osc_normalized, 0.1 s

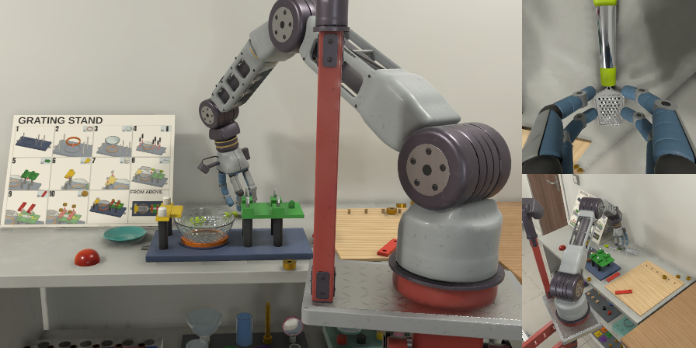R 808 429 882, 15 -19 -97, 78 62 0, 36, tips 19 -26 147, 18 26 147, -18 25 146, -18 -26 146. Base. Camera -589 170 1281, 96 14 -22, 15 -99 0

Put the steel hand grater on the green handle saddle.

[-0.001, 0.002, -0.043, 0.000, 0.000, 0.000, 0.42, 0.000, 0.000, 0.000, 0.000, 0.000, 0.000, 0.000, 0.000, 0.000, 0.000, 0.000, 0.000, 0.000, 0.000, 0.000]
